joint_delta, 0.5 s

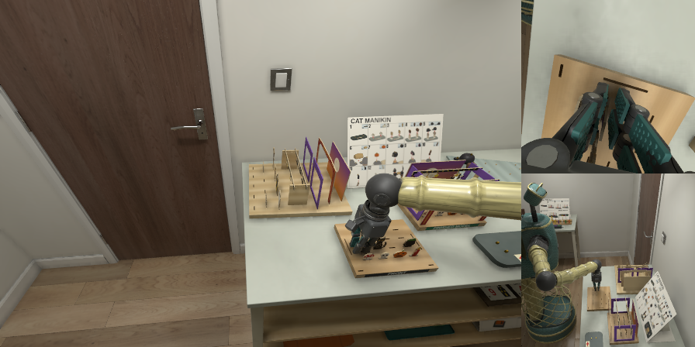R joints 132 76 33 131 -94 -72 -35, 512 -393 48, -1 0 -100, 100 -7 -1, 13. Torso joints 610. Base. Camera 135 -15 671, 78 -13 -61, -16 -99 0

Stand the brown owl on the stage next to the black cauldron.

R528507507505522473495501 B500500500
